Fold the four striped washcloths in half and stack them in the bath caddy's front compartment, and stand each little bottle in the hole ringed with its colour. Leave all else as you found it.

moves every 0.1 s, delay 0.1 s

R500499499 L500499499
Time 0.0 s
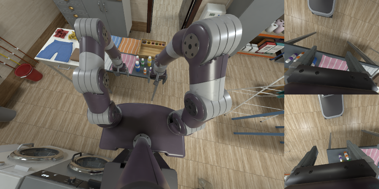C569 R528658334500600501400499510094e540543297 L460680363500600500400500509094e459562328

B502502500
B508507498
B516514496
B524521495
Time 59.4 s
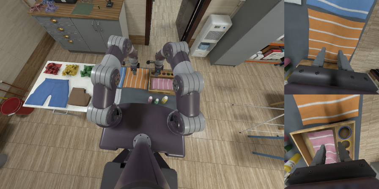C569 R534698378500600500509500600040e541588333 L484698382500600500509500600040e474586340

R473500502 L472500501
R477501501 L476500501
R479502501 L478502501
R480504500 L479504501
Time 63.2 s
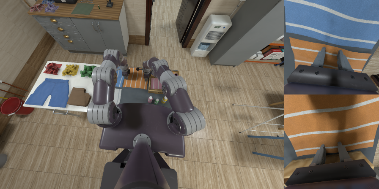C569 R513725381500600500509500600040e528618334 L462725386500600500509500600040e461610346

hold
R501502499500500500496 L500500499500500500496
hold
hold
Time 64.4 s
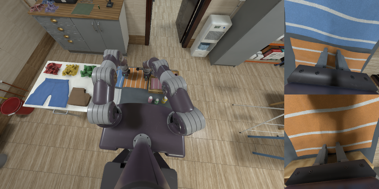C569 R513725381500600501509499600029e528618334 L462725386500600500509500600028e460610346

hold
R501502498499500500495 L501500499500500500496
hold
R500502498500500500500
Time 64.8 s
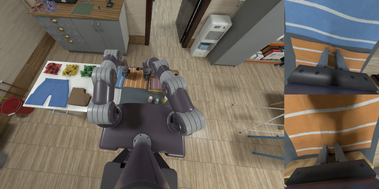C569 R513725381500600500509500600024e528618334 L462725386500600500509500600024e460610346

hold
hold
R501502498500500500496 L500500499500500500496
hold
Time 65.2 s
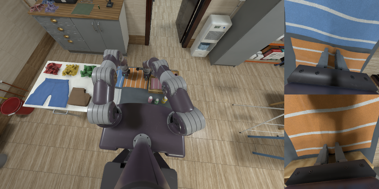C569 R513725381500600500509500600020e528618334 L462725386500600500509500600020e460610346

hold
R501502498500500500495 L501501499500500500495
hold
hold
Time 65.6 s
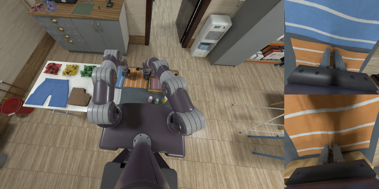C569 R513725381500600501509499600016e528618334 L463725386500600500509500600016e460610346

R501502498499500500496 L500501499500500500497
hold
L500501498
hold
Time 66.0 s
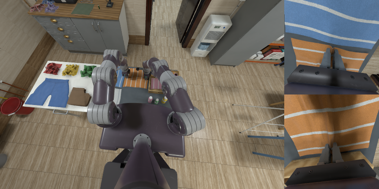C569 R513725381500600500509500600012e528618334 L462725386500600500509500600013e460610346

R501501498500500500495 L500501498500500500495
hold
hold
hold
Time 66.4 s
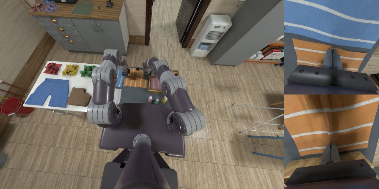C569 R513725381500600500509500600005e528618334 L462725386501600501509499600006e460610346

R501501498500500500495 L500501497499500501495
hold
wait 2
L500501498500500500500
hold
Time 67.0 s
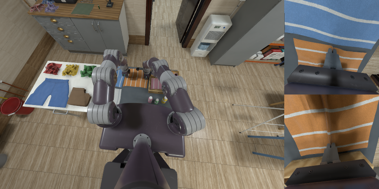C569 R513725381500600500509500600002e528618334 L462725386500600500509500600002e460610346

hold
hold
R501499498 L500498498
R500495498 L500495498
R500490498 L500489498
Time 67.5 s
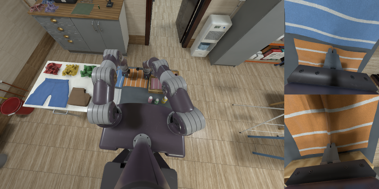C569 R513725380500600500509500600002e528618333 L462725385500600500509500600002e460610345

R501485498 L500484498
R501481499 L501481499
R501480499 L501480499
R500480499 L500480499
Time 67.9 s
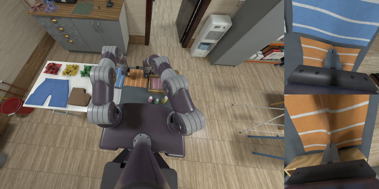C569 R513718380500600500509500600002e528611334 L462718385500600500509500600002e460604345

R500480499 L500479499
R500478498 L500478498
R501476498 L500476498
R501473497 L500473497
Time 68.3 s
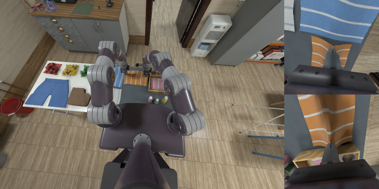C569 R513709380500600500509500600002e528603333 L462709385500600500509500600002e460596343

R500471497 L500471497
R500470497 L500469497
R501469497 L500469496
R501469496 L500470496
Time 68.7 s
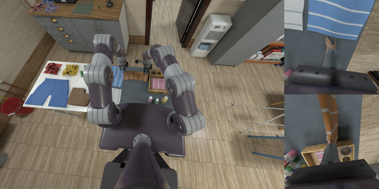C569 R513698380500600501509499600002e528592331 L462697384500600501509499600002e460585341

R500471496 L500471496
R500475497 L500474496
R500479497 L500479497
R501485498 L501485498
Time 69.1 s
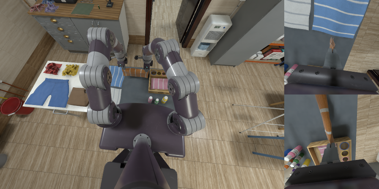C569 R513684378500600500509500600002e529582328 L462684383500600501509499600002e460575337

R501490498 L501490498
hold
L500498499
hold
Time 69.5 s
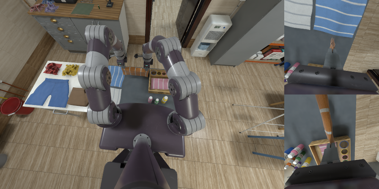C569 R513681378500600500509500600002e529579327 L462681383500600500509500600002e460572335

hold
hold
hold
hold
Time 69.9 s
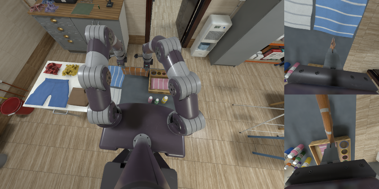C569 R512681378500600500509500600002e529579327 L462681383500600500509500600002e460572335

hold
R502497498 L502498498
R504496496 L504496496
R506494494 L506494494
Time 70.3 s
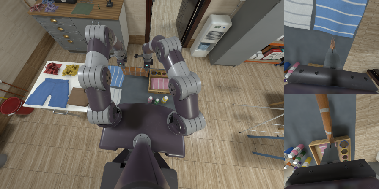C569 R513680378500600500509500600002e529578327 L462680383500600500509500600002e460572335

R508493493 L508493493
R510493492 L510492492
R512493491 L511493491
R512494490 L512494491
